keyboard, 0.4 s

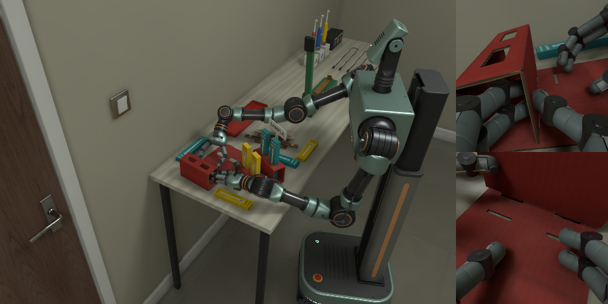R -79 1109 1358, -27 57 -78, -96 -13 24, 50, tips 0 -34 145, 12 33 146, -12 33 147. L -57 1078 1249, -79 20 58, 61 24 75, 0, tips 0 7 144, 12 -9 147, -12 -5 146. Base. Camera 1130, 0 61 79, 100 0 0

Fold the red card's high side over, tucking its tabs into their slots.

R> x2 L> f3 w1 i1 l1
